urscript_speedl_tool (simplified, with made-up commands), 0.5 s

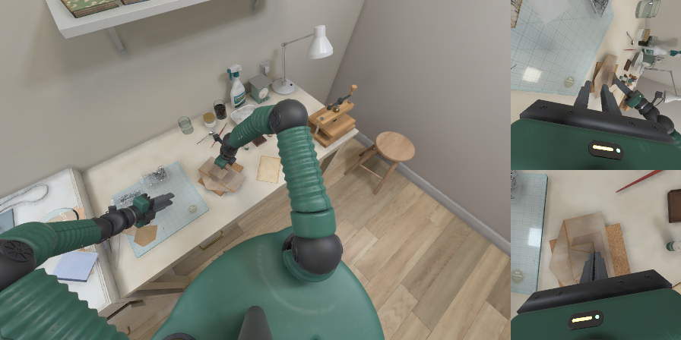R -163 814 516, -29 94 19, 55 0 84, 2. L -351 735 301, 41 65 64, 35 -76 55, 24. Base. Camera 1639, 0 86 52, 100 0 0

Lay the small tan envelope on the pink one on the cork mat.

right: speedl(in_tool([-0.015, -0.001, 0.040, 0.00, 0.00, 0.00]), a=5)
right: rq_move(255)
left: speedl(in_tool([0.010, -0.008, -0.018, 0.03, -0.02, 0.01]), a=5)
left: rq_move(199)
set_base([0.000, 0.000, 0.000])
